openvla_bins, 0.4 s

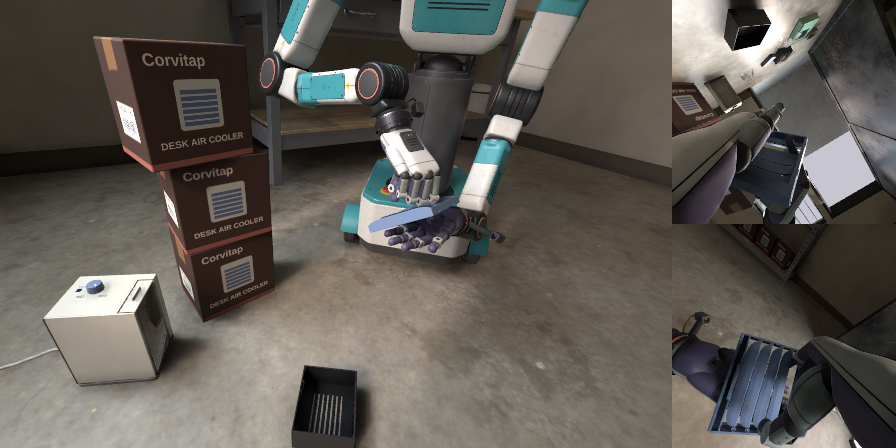R 140 -33 587, -3 86 52, 51 46 -73, 50, tips 15 0 122, 15 95 121, 7 36 87, -9 32 78, -18 32 70. L 183 -36 576, -27 -56 -78, 77 -61 17, 27, tips 55 -104 75, 27 -141 91, 4 -151 96, -18 -142 92, -40 -120 81. Camera 575, 5 -87 -49

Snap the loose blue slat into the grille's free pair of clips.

128 128 128 128 128 128 137 128 128 128 128 128 128 128 128 128 128 128 128 128 128 128 127 130 130 128 128 128 73 128 128 128 128 128 128 128 128 128 128 128 128 128 128 128
